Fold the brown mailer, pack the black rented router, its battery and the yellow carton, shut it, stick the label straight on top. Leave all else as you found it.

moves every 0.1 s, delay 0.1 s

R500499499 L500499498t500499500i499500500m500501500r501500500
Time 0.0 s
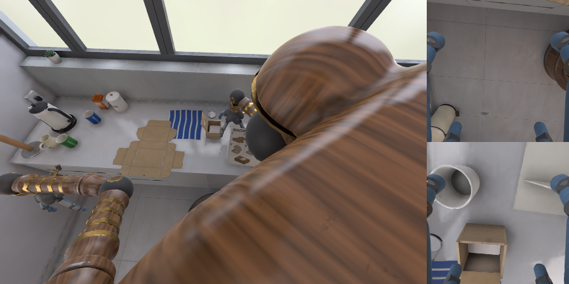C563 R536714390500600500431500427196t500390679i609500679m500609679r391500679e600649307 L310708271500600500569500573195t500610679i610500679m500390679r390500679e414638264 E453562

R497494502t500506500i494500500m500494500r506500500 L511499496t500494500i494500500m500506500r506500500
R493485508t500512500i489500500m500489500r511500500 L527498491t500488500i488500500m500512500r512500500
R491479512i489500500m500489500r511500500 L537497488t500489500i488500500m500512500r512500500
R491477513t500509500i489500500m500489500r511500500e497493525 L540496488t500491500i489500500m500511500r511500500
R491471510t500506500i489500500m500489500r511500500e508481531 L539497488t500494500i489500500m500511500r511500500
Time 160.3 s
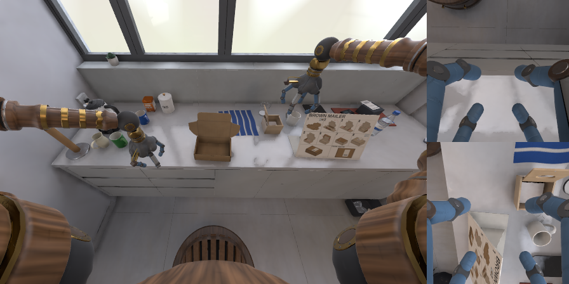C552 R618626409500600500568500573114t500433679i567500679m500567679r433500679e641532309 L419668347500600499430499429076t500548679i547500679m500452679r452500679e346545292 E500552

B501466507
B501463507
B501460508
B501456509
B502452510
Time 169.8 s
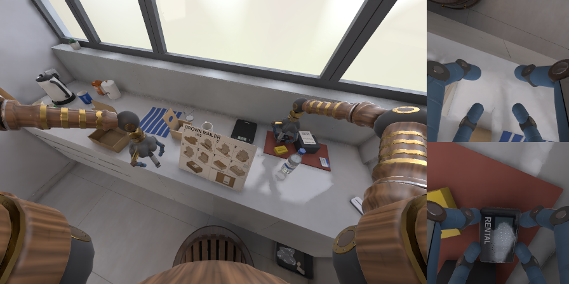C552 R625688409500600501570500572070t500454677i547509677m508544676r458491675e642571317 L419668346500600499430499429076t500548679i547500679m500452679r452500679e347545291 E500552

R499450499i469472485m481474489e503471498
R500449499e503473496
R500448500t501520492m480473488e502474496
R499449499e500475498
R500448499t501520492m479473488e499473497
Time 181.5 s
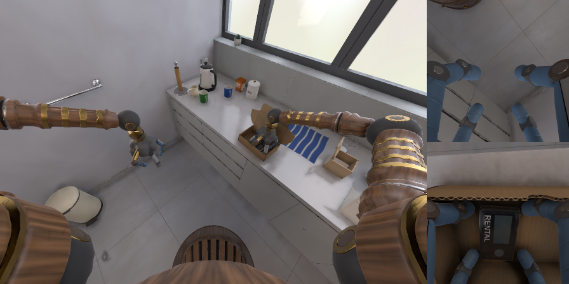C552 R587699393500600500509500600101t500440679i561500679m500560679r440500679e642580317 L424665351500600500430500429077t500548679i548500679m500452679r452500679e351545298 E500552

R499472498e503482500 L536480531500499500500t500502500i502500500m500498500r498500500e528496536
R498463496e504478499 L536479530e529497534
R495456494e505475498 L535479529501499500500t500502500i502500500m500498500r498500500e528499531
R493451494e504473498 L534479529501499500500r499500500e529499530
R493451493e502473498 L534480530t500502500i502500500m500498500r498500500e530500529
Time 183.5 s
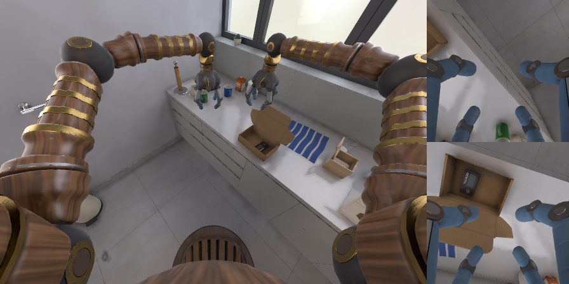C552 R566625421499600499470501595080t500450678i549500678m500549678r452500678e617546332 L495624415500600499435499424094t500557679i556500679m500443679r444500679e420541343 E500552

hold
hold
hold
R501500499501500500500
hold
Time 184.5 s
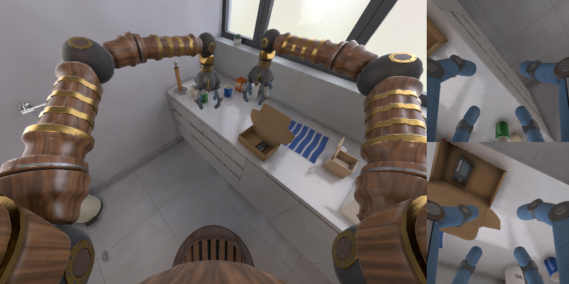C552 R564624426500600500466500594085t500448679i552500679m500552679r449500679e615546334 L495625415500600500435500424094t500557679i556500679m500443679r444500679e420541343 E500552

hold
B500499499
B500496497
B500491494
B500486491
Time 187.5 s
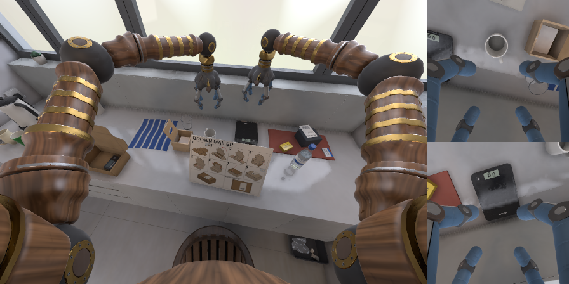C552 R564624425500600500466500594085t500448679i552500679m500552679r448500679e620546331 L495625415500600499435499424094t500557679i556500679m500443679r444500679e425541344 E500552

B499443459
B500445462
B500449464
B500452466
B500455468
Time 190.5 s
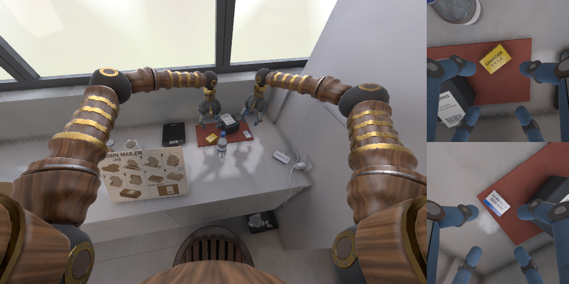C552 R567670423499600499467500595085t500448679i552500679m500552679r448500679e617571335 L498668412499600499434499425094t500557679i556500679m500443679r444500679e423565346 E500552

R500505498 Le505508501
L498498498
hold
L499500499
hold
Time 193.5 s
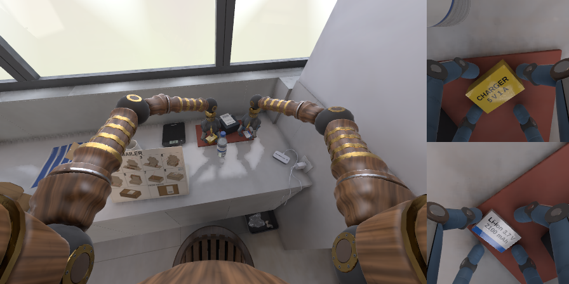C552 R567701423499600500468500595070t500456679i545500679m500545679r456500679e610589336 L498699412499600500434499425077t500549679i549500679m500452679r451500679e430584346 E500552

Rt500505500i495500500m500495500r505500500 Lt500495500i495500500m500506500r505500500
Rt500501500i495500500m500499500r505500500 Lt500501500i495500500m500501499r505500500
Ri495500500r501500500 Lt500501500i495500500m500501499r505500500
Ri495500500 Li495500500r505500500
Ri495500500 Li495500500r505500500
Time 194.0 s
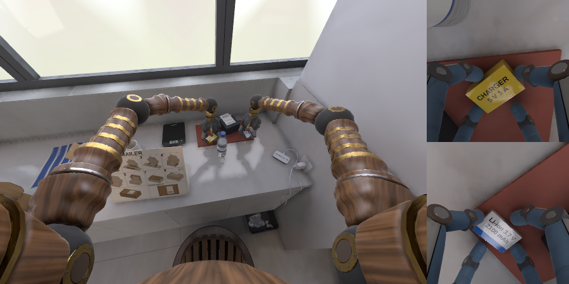C552 R567700423500600500468500595066t500458679i537500679m500543679r459500679e610589336 L498699412499600500434499425074t500548679i542500679m500454679r459500679e430584346 E500552

Ri495500500 Li495500500r505500500
Ri494500500 Li500501500r505500500
Ri494500500 Lr505500500
Ri494500500 Lr505500500
Ri494500500 Lr505500500
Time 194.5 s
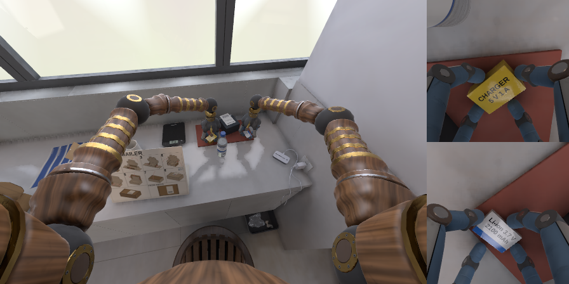C552 R567700423500600500468500595066t500458679i530500679m500543679r459500679e610589336 L498699412499600500434499425074t500548679i541500679m500455679r466500679e430584346 E500552

Rt500504499i495500498m500495498r506500498 Lr505500500
Rt500510496i488500494m500486495r515500494 Lr505500500
Rt500515494i482500490m500478492r523500491 Lr505500500
Rt500516494i482500490m501477491r522500491 Lr506500500
Rt500515494i485500492m502479491r513500495 Lr506500500
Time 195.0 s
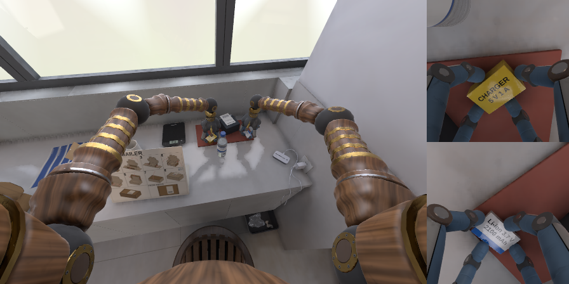C552 R567700423499600500468500595061t500460678i524500677m499540678r468500676e610589336 L498699412499600500434499425074t500548679i541500679m500455679r472500679e429584346 E500552

Rt500508497i493500496m501489496r506501498 Lt500498499i498500499m500502499r502500499
Rt500504498i491500495m501490496r507501497 Lt500492498i489500496m500510497r509500495
Rt500505498i490500495m501489496r508501496 L500500499t500487496i481500493m500518494r516500491
Rt500506498i489500494m501488495r509501496 Lt500484494i477500490m500523491r521500488
Rt500507497i488500493m501487494r510501495
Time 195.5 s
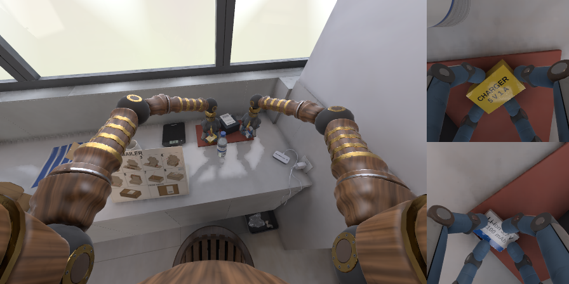C552 R567700423500600500468500595050t500466676i522500676m499535677r470499676e610589336 L498699412499600500434499425070t500546679i539500678m500457678r475500678e430584346 E500552

Rt500508497i487500493m501485494r512501495
Rt500509496i486500492m501484493r513501494
Li479500491
L499498499
R500499498 L499495499
R500493498 L499490499
R499478499 L499480499e499488501
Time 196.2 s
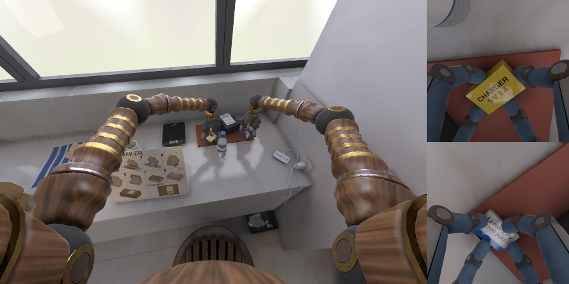C552 R567698423499600500468500595050t500466676i522499676m500535677r470499676e610588335 L498696412499600500434499425069t500545678i539500678m500457678r475500678e429583346 E500552

R499463499 L499468499e496482501
R500454498 L499458499e495478501
R500450498 L499454498e495478501
R499448499 L500453499e496477500
R499449499 L499453499e497476500
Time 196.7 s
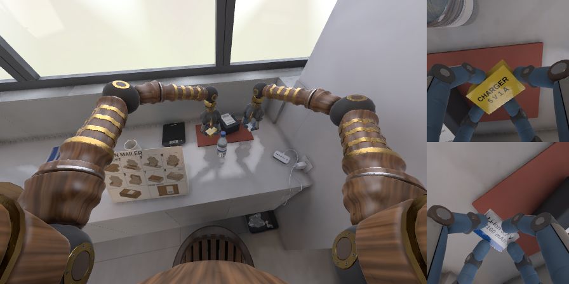C552 R567675423500600501468499595050t500466676i522499676m500535677r470499676e617573334 L498675412500600500434500425069t500545678i539500678m500457678r475500678e424569347 E500552

R499449500 L499452500e498477499
R499450499 L499452499e498480499
R499449499 L499452499e501477499
R498449498 L499453498e500479498
R495450495 L498453497e500480498
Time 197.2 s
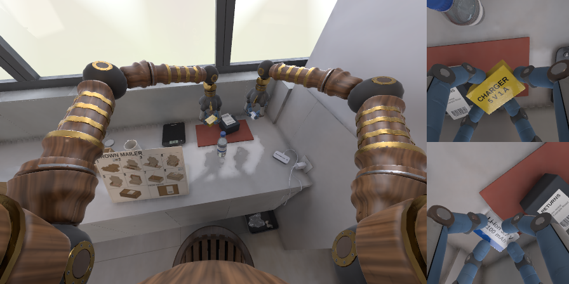C552 R567645423499600501468499595050t500466676i522499676m500535677r470499676e620558333 L498647412500600500434500425069t500545678i539500678m500457678r475500678e420554345 E500552

R490453489 L493454494e495478496
R479464479 L484461485e484478493
R469477469 L475471475e471482489
R463486463 L468482468e464485486
R462491462 L464491465e460488483
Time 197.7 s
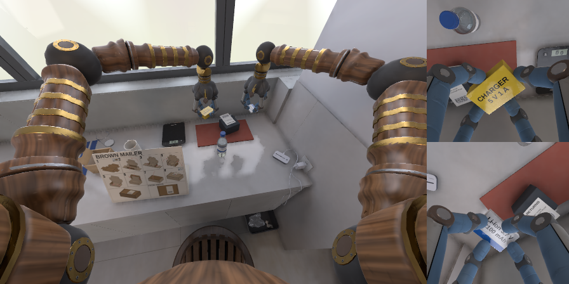C552 R555631410500600501468499595050t500466676i522499676m500535677r470499676e622546330 L488631402499600501434500425069t500545678i539500678m500457678r475500678e407540339 E500552

R462494462 L463495464e461490482
R461494462 L464495464e462491480
R462494461 L464495464e463491478
R462494461 L464496463e465492477
R462494461 L464495463e465493475
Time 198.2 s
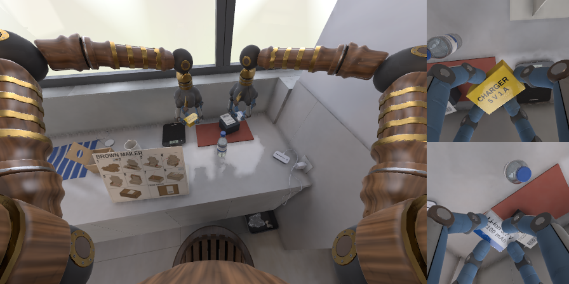C552 R534628390500600501468499595050t500466676i522499676m500535677r470499676e620541330 L469628383499600501434500425069t500545678i539500678m500457678r475500678e385532326 E500552

R465494464 L465495463e466492473
R479496478 L465495463e463503472
R493499492 L467495466e464514474
R500500499 L480498480
hold
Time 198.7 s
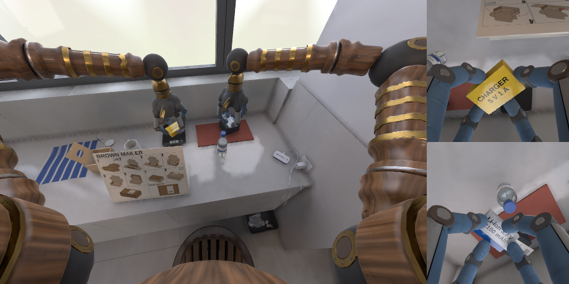C552 R525626380500600500468500595050t500466676i522499676m500535677r470499676e617539332 L452626367500600501434500425069t500545678i539500678m500457678r475500678e367532312 E500552

L502500499
hold
hold
hold
L501498498
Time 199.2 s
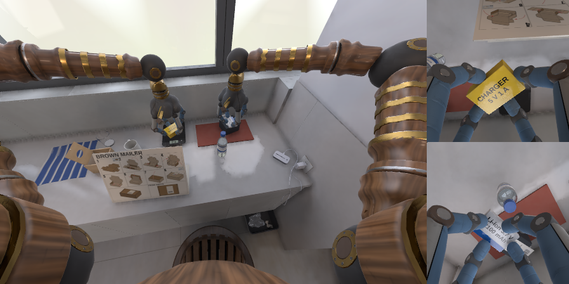C552 R525626380500600500468500595050t500466676i522499676m500535677r470499676e616539332 L452626366499600500434500425069t500545678i539500678m500457678r475500678e366532312 E500552

R501499497 L502498498
R501499498 Lm501522492r519499490
L501499498
hold
hold
B500501500
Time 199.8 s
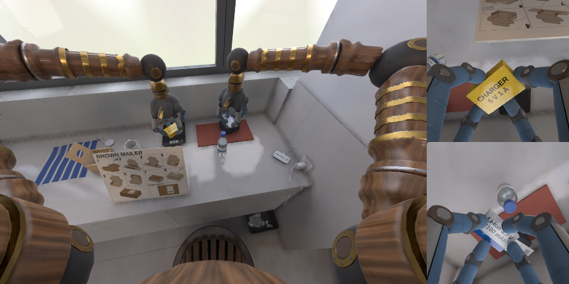C552 R525626380500600500468500595050t500466676i522499676m500535677r470499676e617539332 L453626366499600500434499425069t500545678i539500678m500457678r475500678e367532312 E500552

B499503500
B498507500
B496511501
B495515501
L498499498500500499500 B494519501
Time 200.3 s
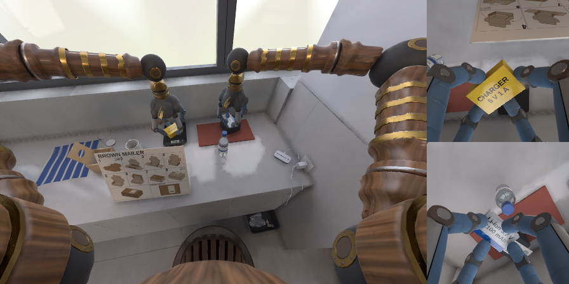C552 R525626380499600500468500595050t500466676i522499676m500535677r470499676e615539331 L452626366499600500434499425069t500545678i539500678m500457678r475500678e365532311 E500552

B493523501
B492526502
B491530502
B490534502
B489537502
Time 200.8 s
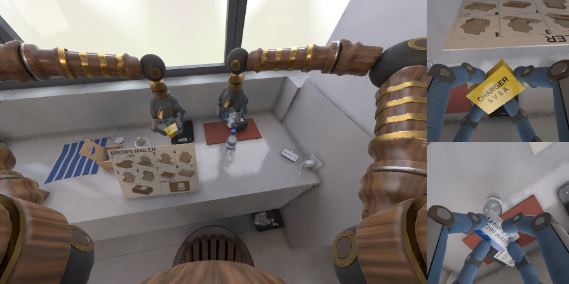C552 R525626380499600500468500595050t500466676i522499676m500535677r470499676e616539332 L452626366500600500434500425069t500545678i539500678m500457678r475500678e366533311 E500552

B487540503
B486543503
B486546503
B485549503
B484552503
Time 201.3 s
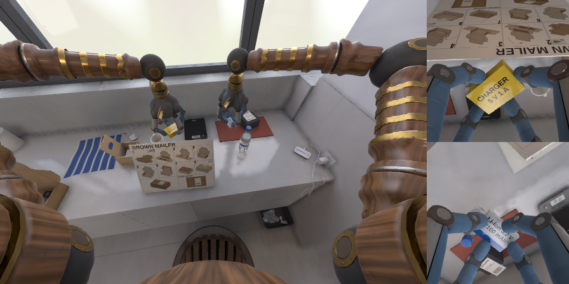C552 R525626380499600500468500595050t500466676i522499676m500535677r470499676e616539332 L453626366500600500434500425069t500545678i539500678m500457678r475500678e366533311 E500552

B483554503
B483557503
B482559504
B481561504
B480562504
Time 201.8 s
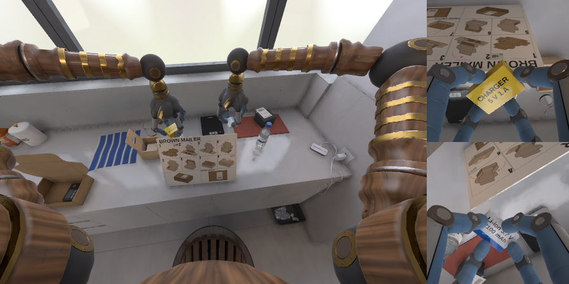C552 R525626380500600500468500595050t500466676i522499676m500535677r470499676e613539331 L453626366500600500434500425069t500545678i539500678m500457678r475500678e363533310 E500552

B480564504
B480565504
B479566504
B479567504
B479568504
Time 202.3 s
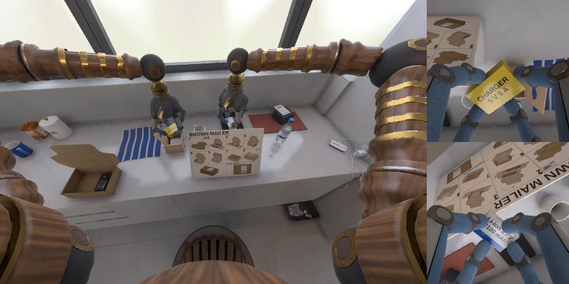C552 R525626380500600500468500595050t500466676i522499676m500535677r470499676e613539331 L453626366500600500434500425069t500545678i539500678m500457678r475500678e362533310 E500552

B479568504
B479568504
B479569504
B478569504
B478568504
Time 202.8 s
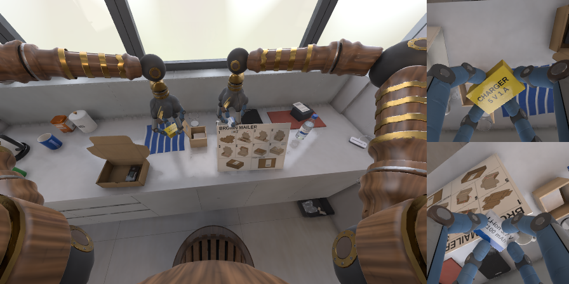C552 R525626380500600500468500595050t500466676i522499676m500535677r470499676e617539332 L453626366500600500434500425069t500545678i539500678m500457678r475500678e366533311 E500552

B479567505
B480566505
B480565504
B480563503
B481562504
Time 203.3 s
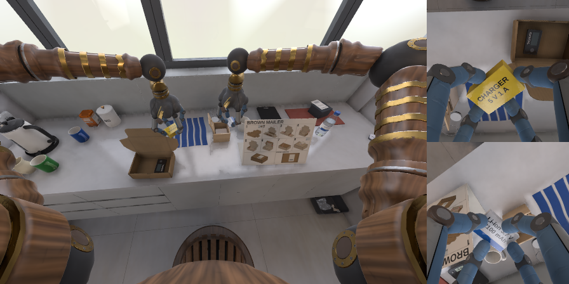C552 R525626380500600500468500595050t500466676i522499676m500535677r470499676e613539331 L453626366500600500434500425069t500545678i539500678m500457678r475500678e363533310 E500552

B481560504
B482558503
B483556503
B483554504
B484551503
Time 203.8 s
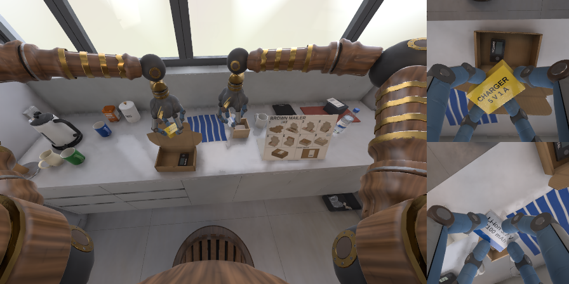C552 R525626380500600500468500595050t500466676i522499676m500535677r470499676e614539331 L453626366500600500434500425069t500545678i539500678m500457678r475500678e364533310 E500552

B485548503
B486546503
B487543503
B488539502
B489536502
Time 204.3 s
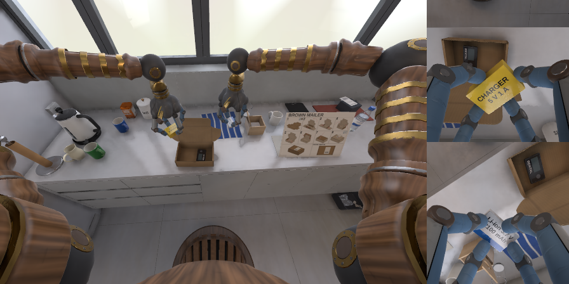C552 R525626380500600500468500595050t500466676i522499676m500535677r470499676e615539331 L453626366500600500434500425069t500545678i539500678m500457678r475500678e365533311 E500552

B490533502
B491529502
B492525502
B493521501
B494518501
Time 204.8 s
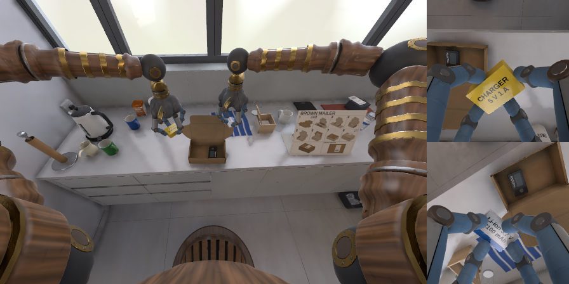C552 R525626380500600500468500595050t500466676i522499676m500535677r470499676e617539332 L453626366500600500434500425069t500545678i539500678m500457678r475500678e367533312 E500552

B496514501
B497510500
B498506500
hold
hold
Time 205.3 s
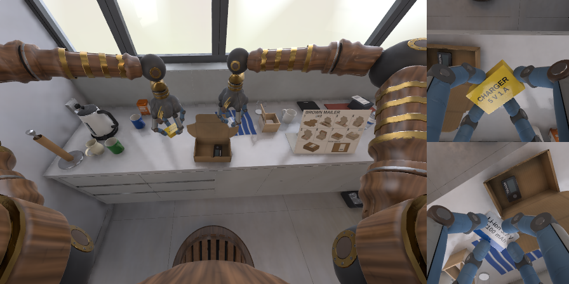C552 R525626380500600500468500595050t500466676i522499676m500535677r470499676e617539332 L453626366500600500434500425069t500545678i539500678m500457678r475500678e367533312 E500552

hold
R495520499500494500500
R487542499500487500500e488527513
R485551499500485500500e484533515
R485549499501485500500e485533513
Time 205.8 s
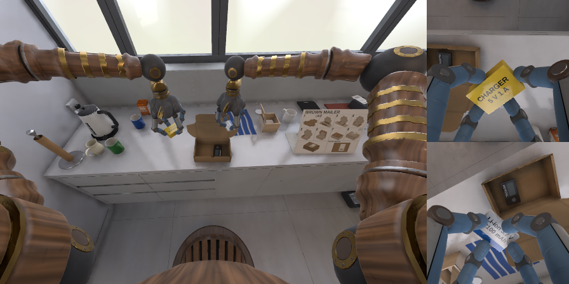C552 R521638380500600500456500590050t500466676i522499676m500535677r470499676e612548336 L453626366500600500434500425069t500545678i539500678m500457678r475500678e366533312 E500552

R486549499501485500500e484533512
R487549499501486500500e482531511
R488548499501487500500e484532509
R488547499501488501500e484531508
R492543500501491501500
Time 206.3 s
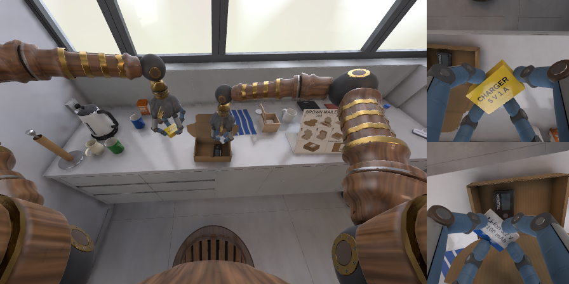C552 R513669380500600500433500574050t500466676i522499676m500535677r470499676e604565341 L453626366500600500434500425069t500545678i539500678m500457678r475500678e366533312 E500552

R496540502501495500500
R499536503
R501535503e490522502
R502530503e492518501
R501523502e492517501
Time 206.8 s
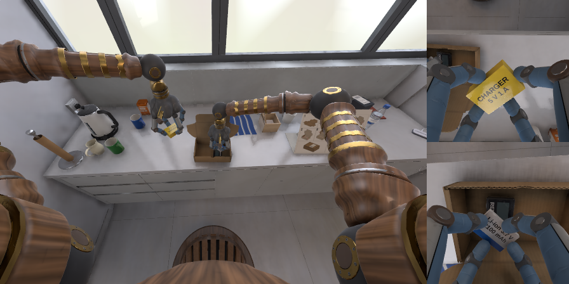C552 R512687382500600500429500571050t500466676i522499676m500535677r470499676e599577342 L453626366500600500434500425069t500545678i539500678m500457678r475500678e366532311 E500552

R500517500e495514500
R500512499e496510500
R501510498e496509500
R501509498e496509500
R501505499e497506500
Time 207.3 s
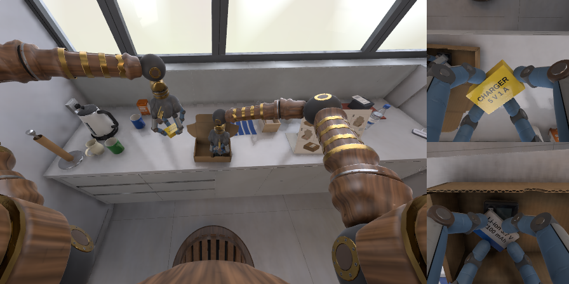C552 R512696383500600500429500571050t500466676i522499676m500535677r470499676e598582342 L453626366500600500434500425069t500545678i539500678m500457678r475500678e366533311 E500552

Ri486501492r512501494e499501500
Rt500504498i495501496m500491496r506501497
R501499499500499500500t500495501i511501501m500502500r494501501
Rt500489502i523501503m500510502r485501503 Lm502523491r518500491
Rt500488503i525500504m500512503r483501504
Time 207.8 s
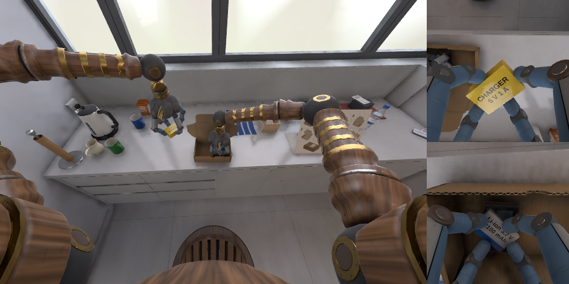C552 R512697383500600500429500570051t500464677i525500675m500535676r469499676e598582342 L453626366500600500434500425069t500545678i539500678m500457678r475500678e366533311 E500552

Rt500492502i517500503r488500503
Rr495500501
Rm500501500
R500497499
R501489499
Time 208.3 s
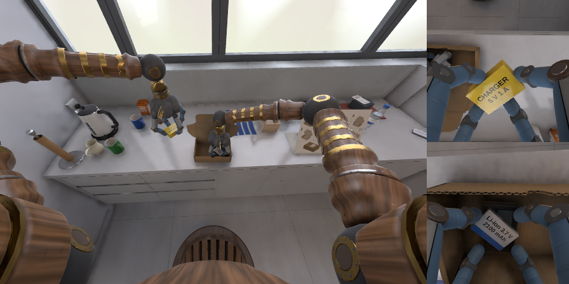C552 R512697383500600500429500570073t500454679i546500679m500546679r454500679e598582342 L453626366500600500434500425069t500545678i539500678m500457678r475500678e366533311 E500552

R501481499t500501500i499500500m500499500r501500500
R501476498
R501474496t500503500i497500500m500497500r503500500e502487501 L503501499
R501471495t500503499i495500499m500496499r505500499e505482500 L513514503
R502470494500500501500t500507498i489500497m500490497r511500497e507483499 L524528508500501500500
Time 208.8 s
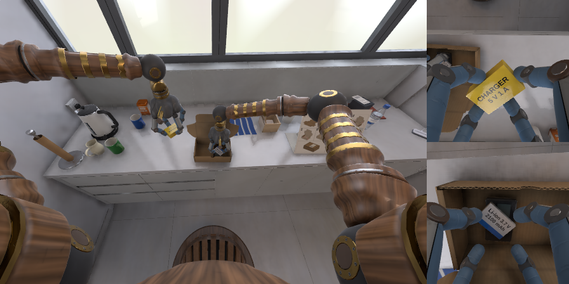C552 R512685382500600501429500570069t500456679i544500679m500544679r456500679e601574342 L454627366500600500434500425069t500545678i539500678m500457678r475500678e368534314 E500552

R505473494500500502500t500504500i496500500m500496500r504500500 L529535511500502500500
R510476495500499503500t500503499i496500499m500496499r504500499 L530535511e524524528
R515480495500497505500t500499501i501500501m500502501r499500501 L530535509501501500500e527522527
R520484495501496507500t500503501i497500501m500497501r503500501 L530534509501502500500
R525487496502496509500m500498501 L529534509
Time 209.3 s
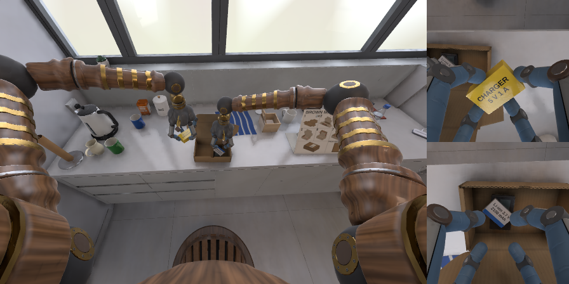C552 R516672379494600501427494568059t500460678i538500678m500539678r462500678e613567337 L469647372500600499432499427069t500545678i539500678m500457678r475500678e382547328 E500552

R528489497502496510500t500504501i496500501m500497501r504500501 L529535509501501500500
R529491497502495510500t500506500i495500500m500495500r505500500e540507474 L529535510e530527520
R528491497502495510500t500506500i494500500m500495500r506500500e538507473 L529535510501502500500e530525518
R527491498502496510500t500506500i494500500m500495500r506500500e536510471 L528534510e532526516
R527492498502495510500t500506500i494500500m500495500r506500500e533512471 L526532509e528526514
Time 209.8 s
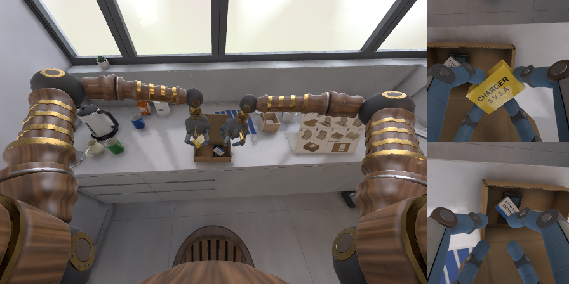C552 R530666379475597504424478561046t500468679i532500679m500533679r468500679e636570322 L485667378500600499430499429069t500545678i539500678m500457678r475500678e397561339 E500552

R526492500502495510500t500505500i495500500m500495500 L515519505501501499500e516516507
R524492501502495510500t500506500i494500500m500495500r506500500 L504505501e505506502
R522493502502495510500m500495500
R520493504502496510500t500506500i494500500m500495500r506500500
R519494507502496510500m500495500 Lm500523491
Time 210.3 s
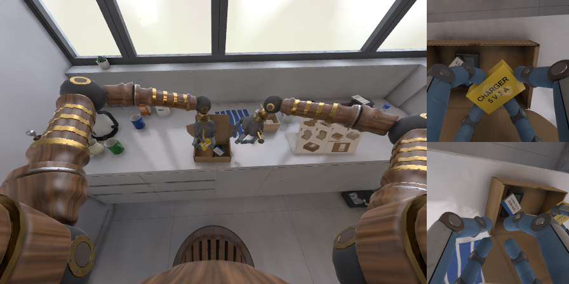C552 R543663380457590505424461552031t500476679i524500679m500526679r476500679e650578306 L490674381500600499429500429069t500545678i539500678m500457678r475500678e401565341 E500552

R518496509502495510500t500506499i494500499m500494499r506500499
R516496511502495510500m500494499
R514497512502495510500t500505500i494500500m500495500r506500500
R512497513502495510500i496500500m500496500r504500500 L499499498
R511497514502496510500t500505500i495500500m500496500r505500500e495523498
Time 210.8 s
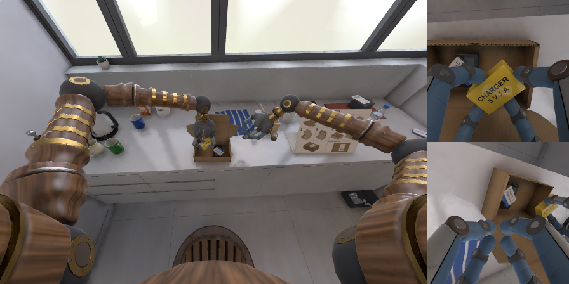C552 R552660386440580503429445544016t500483679i517500679m500519679r483500679e653592297 L490674381500600499429500429069t500545678i539500678m500457678r475500678e401565341 E500552

R511498516502496510500m500495500r504500500e492521502
R510498517503496510500t500506500i494500500m500495500r505500500e490521504
R509498516503495510500t500505500i495500500m500495500r506500500
R509498515502496509500t500505500i494500500m500495500r506500500
R505498509501498506500t500506499i493500499m500494500r507500499
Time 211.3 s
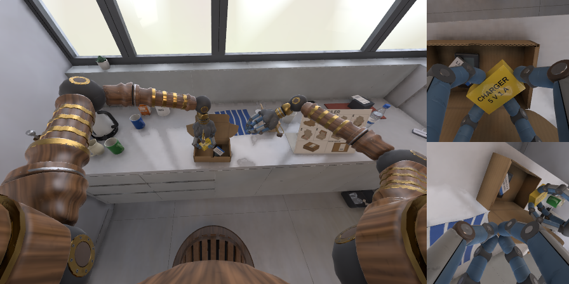C552 R559659396424565500439429535005t500489680i512501680m500514680r488500681e649603298 L490674380500600499429500429069t500545678i539500678m500457678r475500678e401565341 E500552

Rm500493499
Rt500506497i493499496m500494497r508500496
Rt500507496i491499495m500492495r510499495
Rm500493496
Rt500508496i490499495m500491496r510499495
